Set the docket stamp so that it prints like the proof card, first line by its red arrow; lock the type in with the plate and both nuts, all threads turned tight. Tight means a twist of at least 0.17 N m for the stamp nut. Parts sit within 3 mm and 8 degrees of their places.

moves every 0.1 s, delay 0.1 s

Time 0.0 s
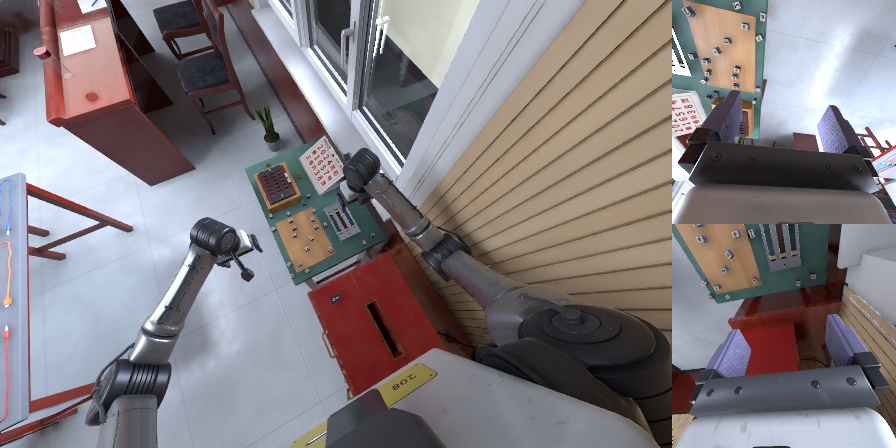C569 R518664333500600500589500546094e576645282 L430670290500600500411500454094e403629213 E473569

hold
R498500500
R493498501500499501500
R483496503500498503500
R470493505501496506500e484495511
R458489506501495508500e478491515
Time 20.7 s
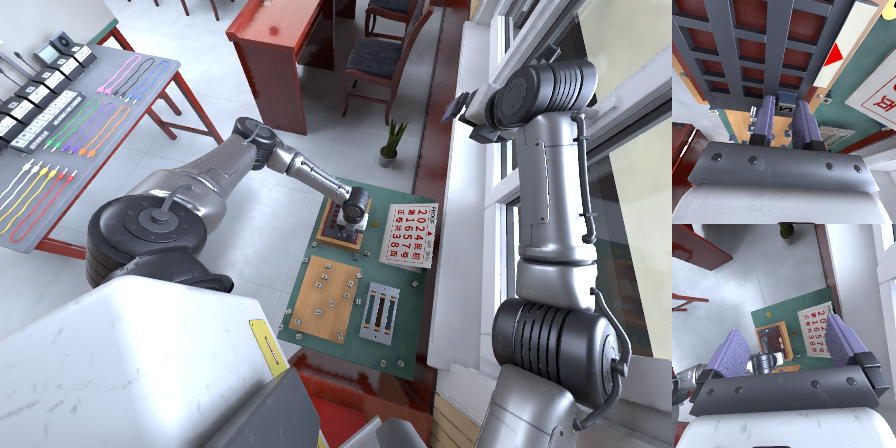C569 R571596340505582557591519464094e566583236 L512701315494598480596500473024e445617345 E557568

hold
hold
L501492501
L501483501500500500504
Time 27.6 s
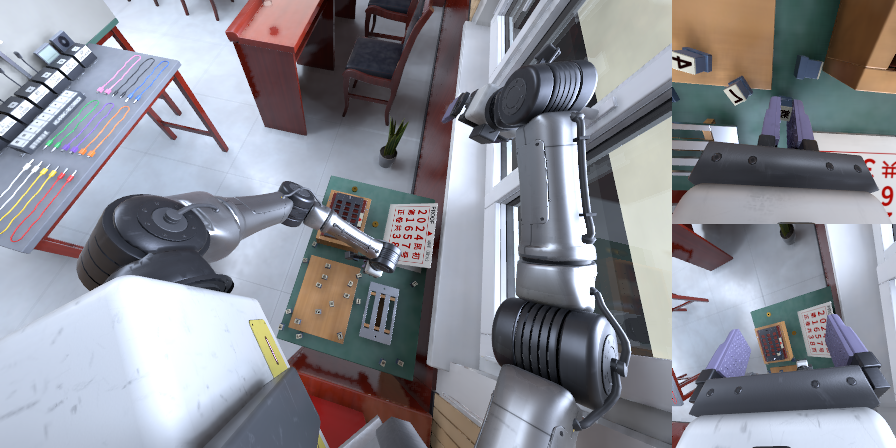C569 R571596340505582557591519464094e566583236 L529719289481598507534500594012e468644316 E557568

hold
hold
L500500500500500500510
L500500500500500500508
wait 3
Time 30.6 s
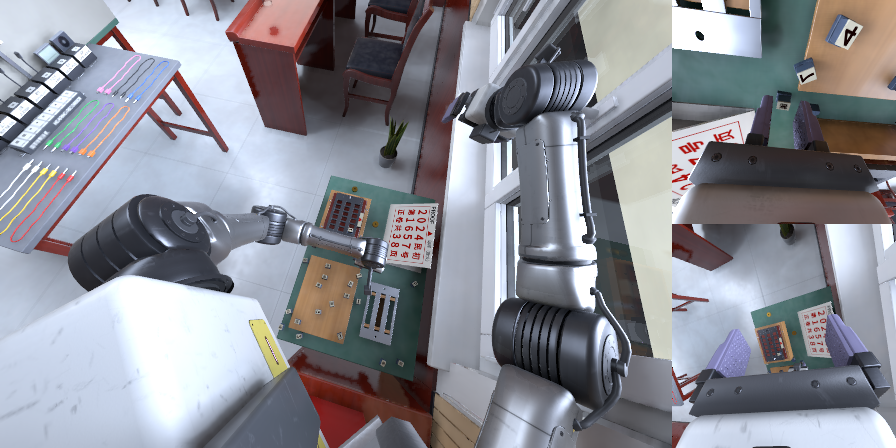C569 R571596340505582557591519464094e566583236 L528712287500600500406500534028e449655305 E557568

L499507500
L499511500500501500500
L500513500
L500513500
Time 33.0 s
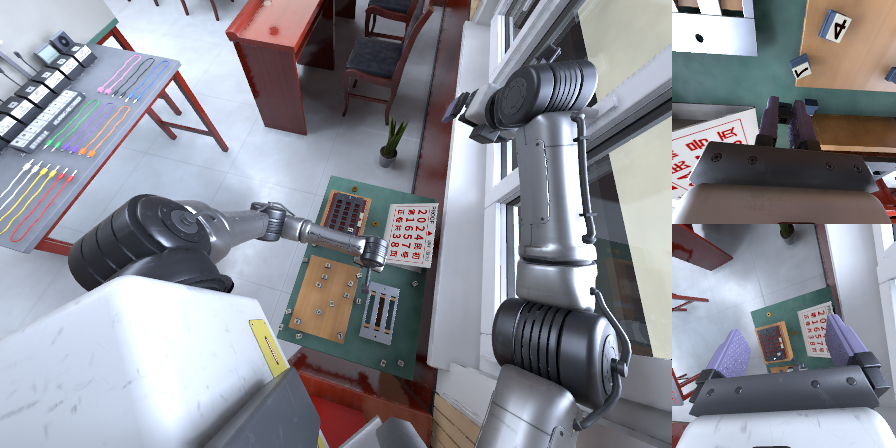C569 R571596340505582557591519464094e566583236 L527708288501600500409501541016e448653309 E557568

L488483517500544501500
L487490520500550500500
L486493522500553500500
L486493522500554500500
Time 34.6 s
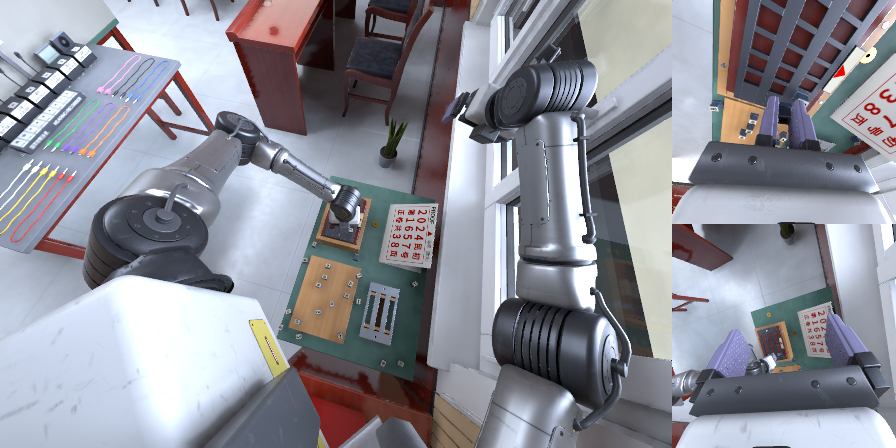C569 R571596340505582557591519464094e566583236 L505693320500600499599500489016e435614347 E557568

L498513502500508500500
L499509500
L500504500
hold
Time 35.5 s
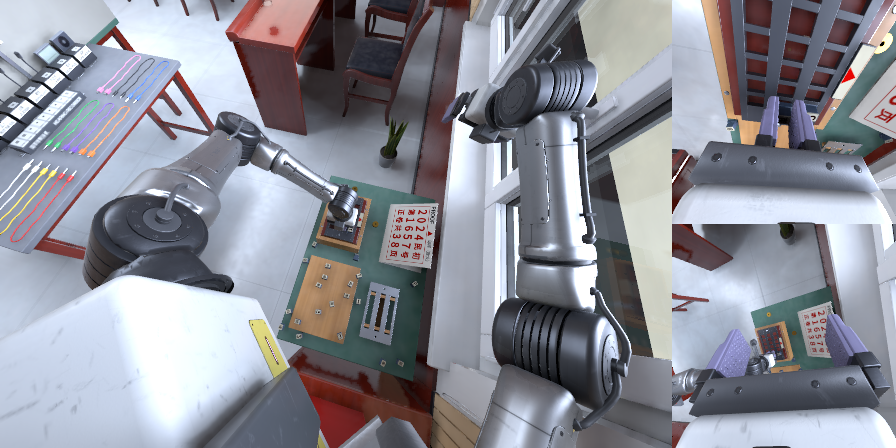C569 R571596340505582557591519464094e566583236 L504698322500600499596500473016e436615347 E557568

L500502500492500496500
L500503500495500497500
L499503501
L498502502
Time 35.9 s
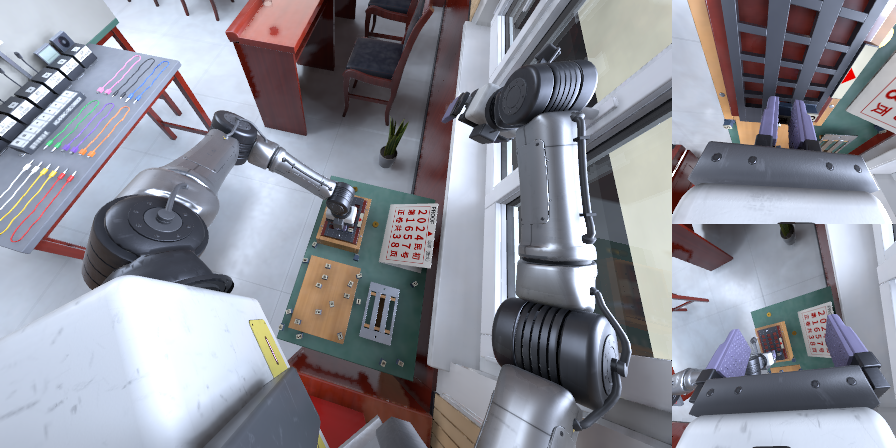C569 R571596340505582557591519464094e566583236 L504699322505599490596493473016e434614347 E557568

L497501504502500501500
L498502502505500503500
L500502501507500503500
L501503500506500503500
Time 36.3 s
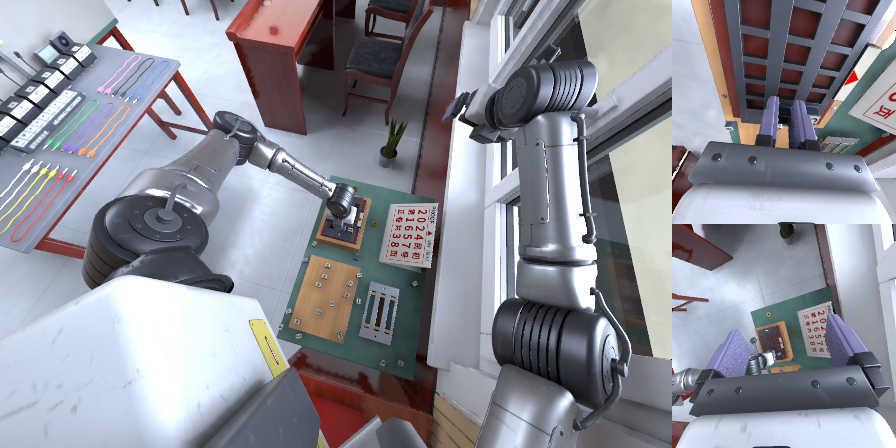C569 R571596340505582557591519464094e566583236 L504700322502600494596496473016e434614347 E557568

L501503500505500502500
L501503500
L501502500
L500502500
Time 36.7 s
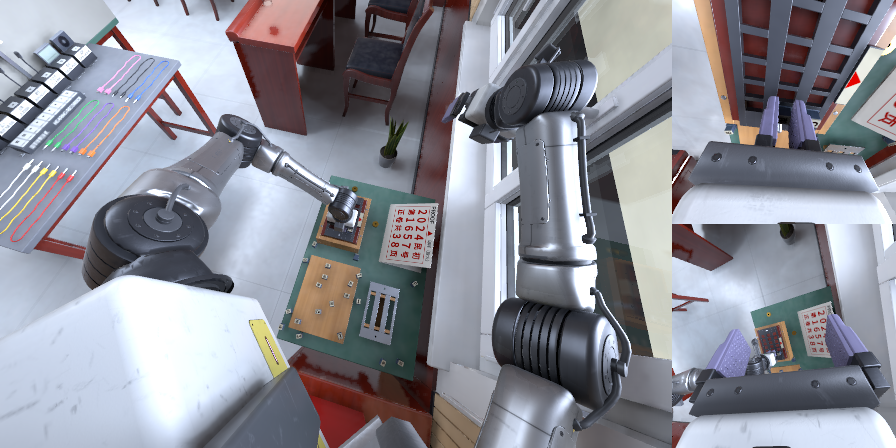C569 R571596340505582557591519464094e566583236 L504701322500600500596500473016e436616346 E557568

L500501500
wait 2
L500500500500500500510
L500500500500500500508
hold
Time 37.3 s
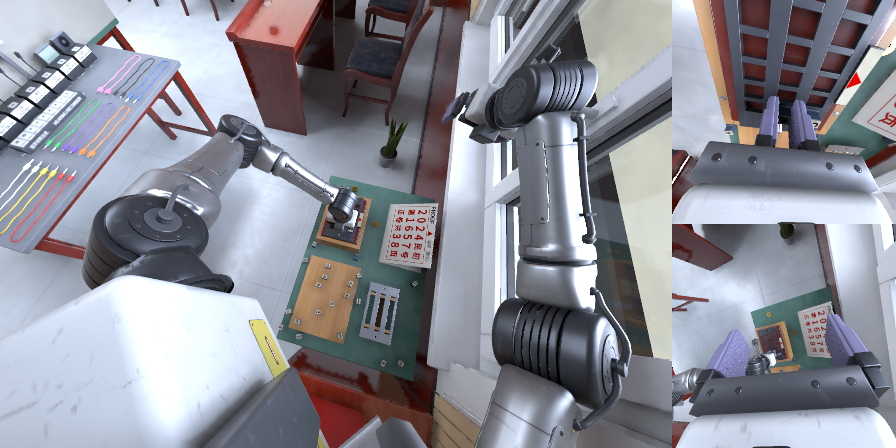C569 R571596340505582557591519464094e566583236 L504701322500600500596500473016e436616346 E557568

hold
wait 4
L500493500
L500483499500500500504
L501472495500496500500
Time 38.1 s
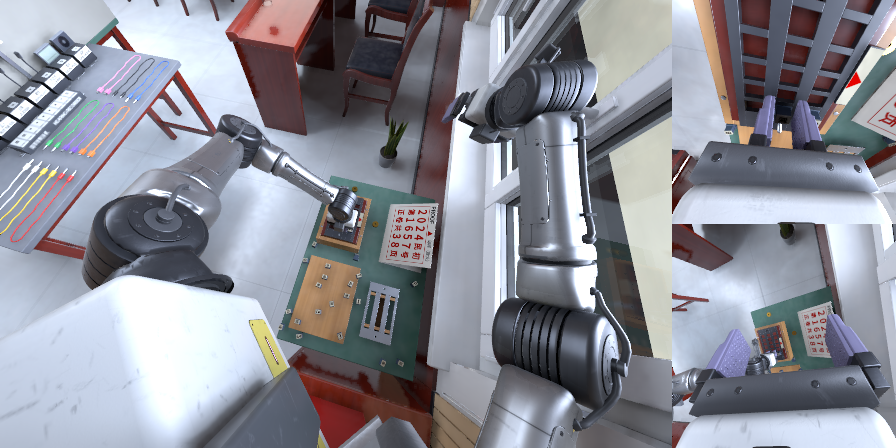C569 R571596340505582557591519464094e566583236 L504700322500600500596500473024e436616346 E557568

L503467488500490500500
L506479472500480500500
L508496458500470500500
L510512445500461501500
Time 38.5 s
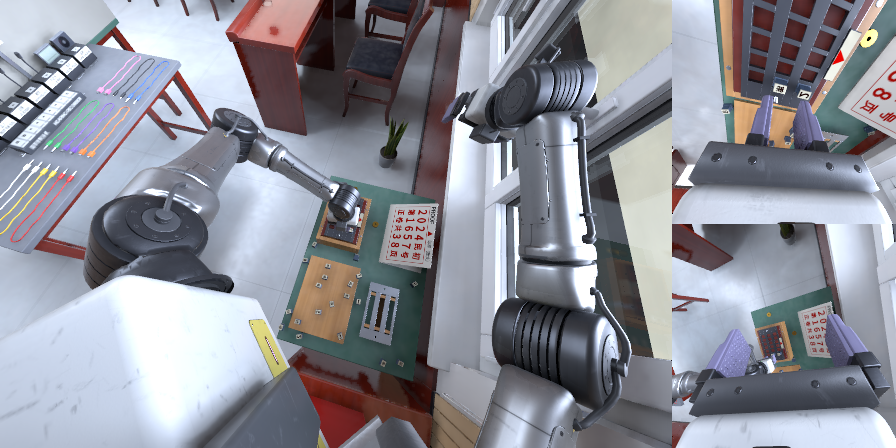C569 R571596340505582557591519464094e566583236 L505689317501600500599499487028e435614347 E557568

L511519440500456500500
L512523438500454500500e522545467
L512524437499454500500
L512523438500454500500
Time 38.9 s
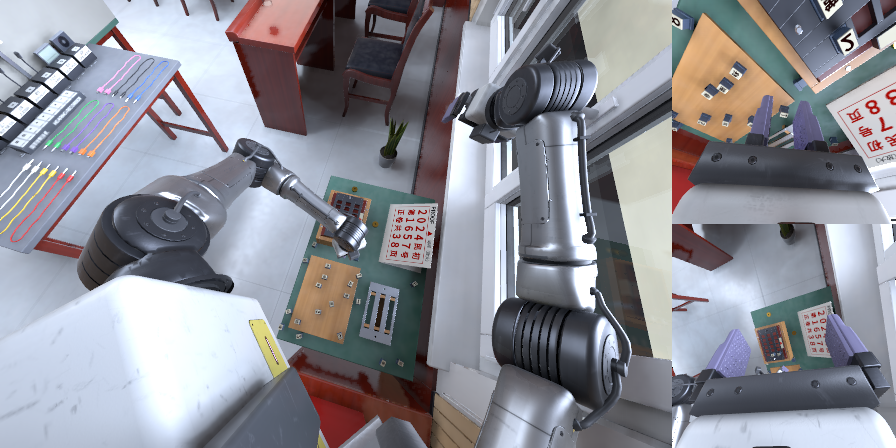C569 R571596340505582557591519464094e566583236 L510696293500600500589500545028e443630337 E557568

L511523438500454500500
L511525442500457500500
L510527448500461500500
L507521462500471500500
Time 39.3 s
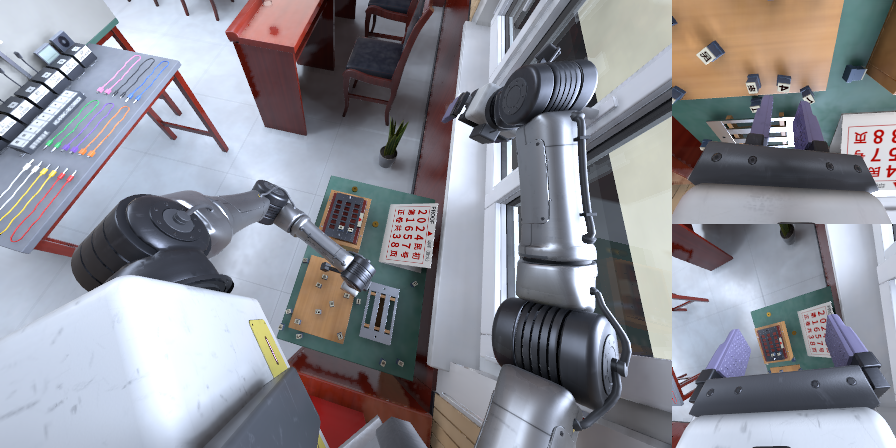C569 R571596340505582557591519464094e566583236 L515706268500600500544500590028e450648316 E557568

L504513475500481499500
L502505490500491499500
hold
hold
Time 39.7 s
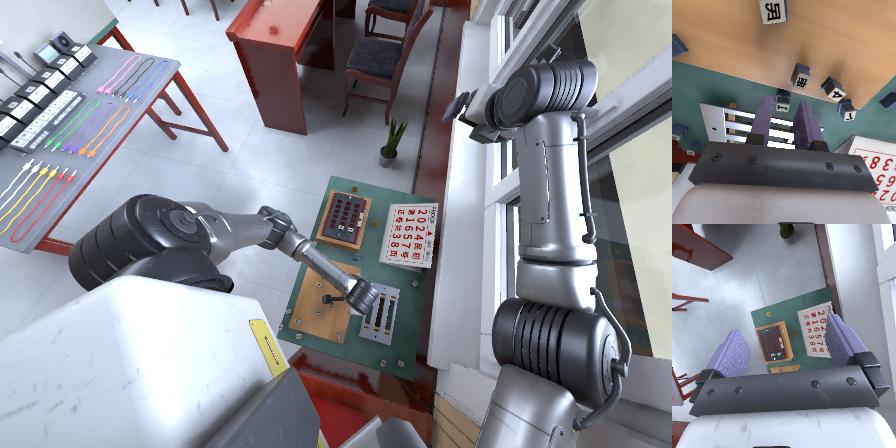C569 R571596340505582557591519464094e566583236 L517712256500600500515500599028e450655303 E557568

L500500500
hold
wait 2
L501503500
L501506499500499500500
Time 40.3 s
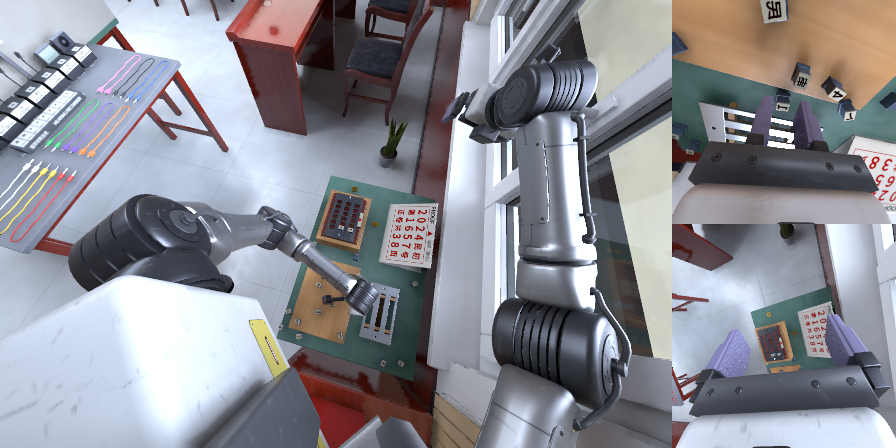C569 R571596340505582557591519464094e566583236 L517712256500600500515500599028e450655303 E557568

L501511499500498500500
L501514499
L500513500
L500509500
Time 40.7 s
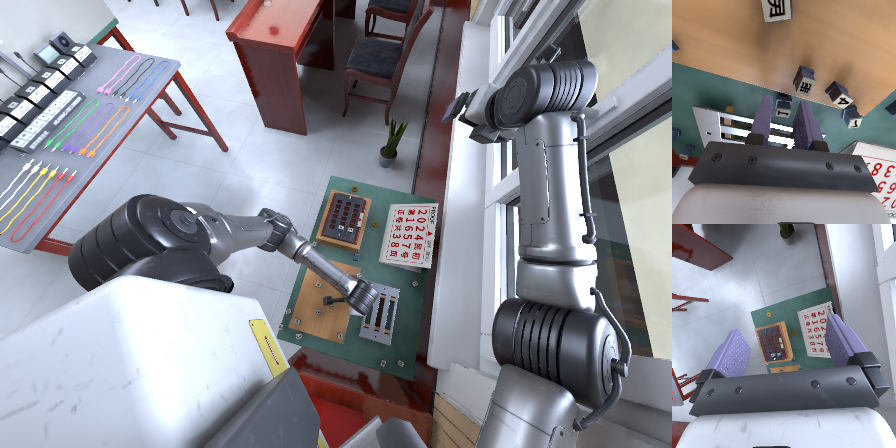C569 R571596340505582557591519464094e566583236 L517716256500600500513500599028e451656302 E557568

hold
hold
hold
L500500500500500500479
hold
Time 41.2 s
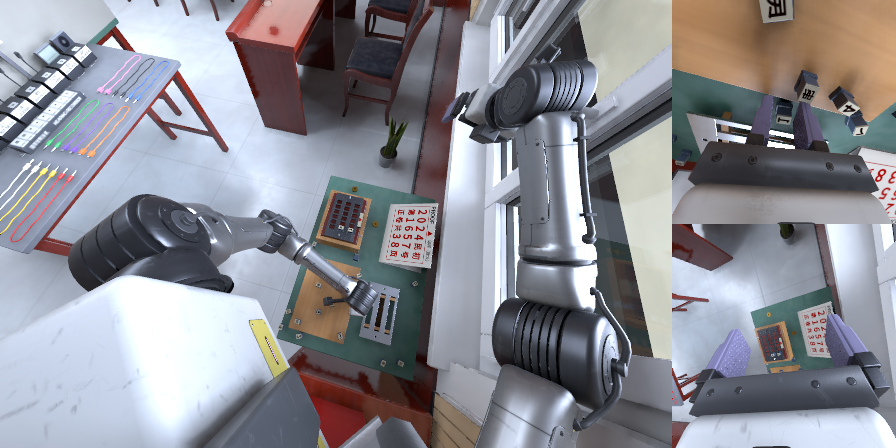C569 R571596340505582557591519464094e566583236 L517719256500600500514500599028e451656301 E557568

hold
hold
hold
hold
hold
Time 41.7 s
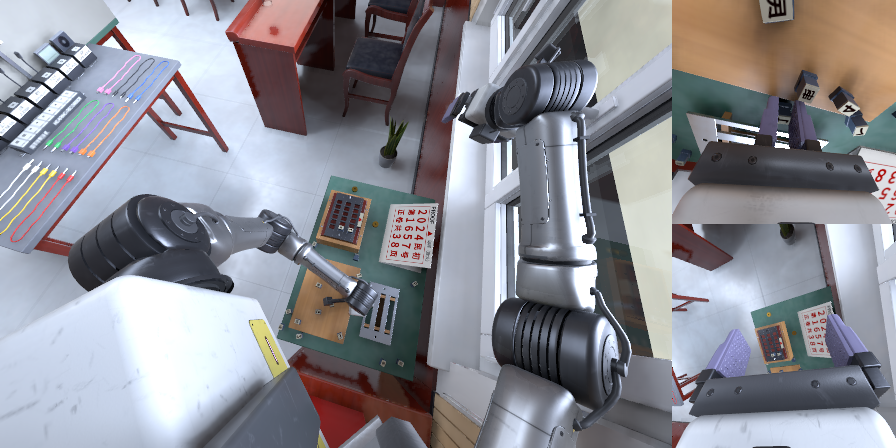C569 R571596340505582557591519464094e566583236 L517719256500600500514500599017e451656301 E557568

hold
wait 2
L500493501
L499486503500502500500
L498484512500507500500
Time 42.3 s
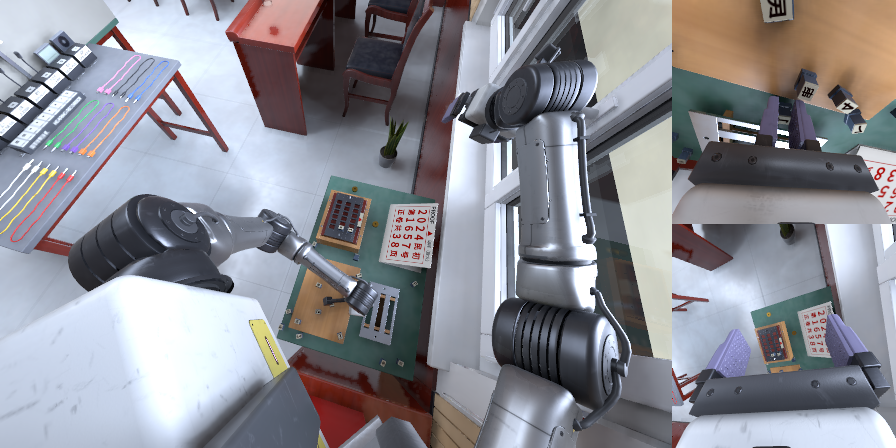C569 R571596340505582557591519464094e566583236 L517717256501600500514500599016e451656301 E557568

L497484522500515500500
L494482538500525501500
L492479550500534500500
L491477559500539500500
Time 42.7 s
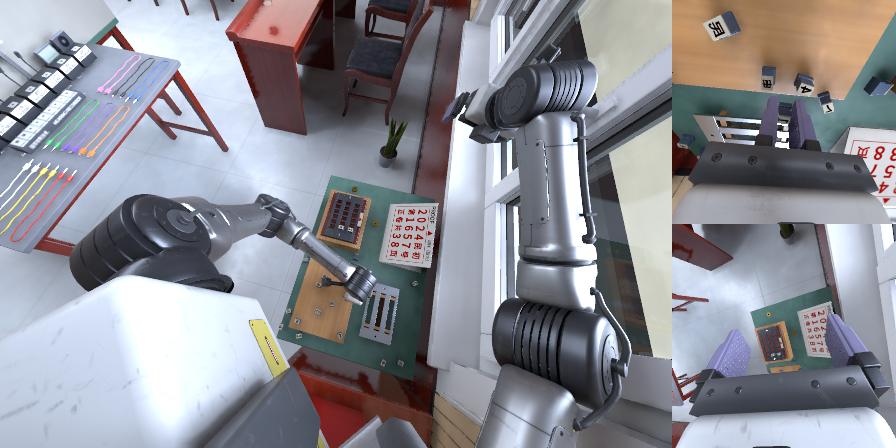C569 R571596340505582557591519464094e566583236 L515709267500600500539500592016e450651311 E557568

L491476560500541500500
L490476561500542501500
L490477560500542500500e488453544
L490476561500542500500
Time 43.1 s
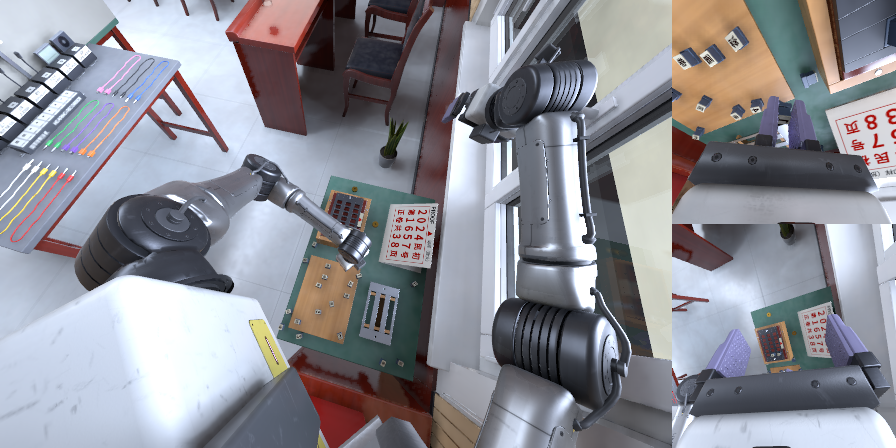C569 R571596340505582557591519464094e566583236 L511700292500600500584500555016e445635332 E557568

L490476561500542500500
L491476559500541500500
L491479554500538500500
L493487542500530500500
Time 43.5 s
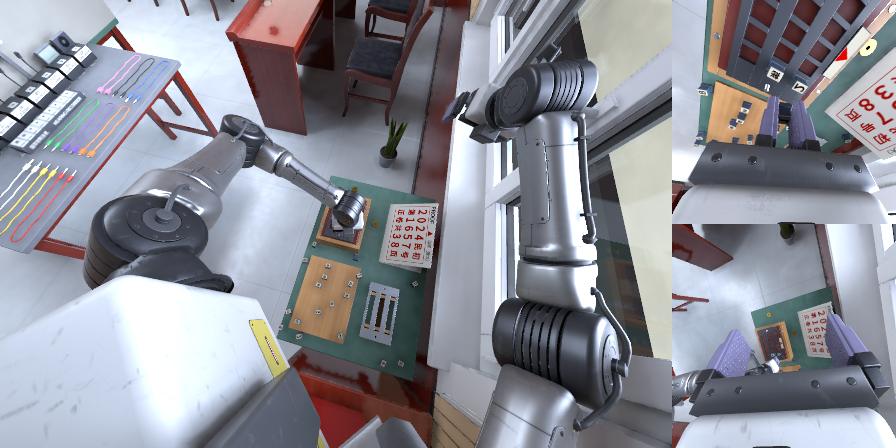C569 R571596340505582557591519464094e566583236 L508690317500600500600500499016e438616346 E557568

L495498530501521500500
L498514515501511500500
L499526505
L500527500500501500500
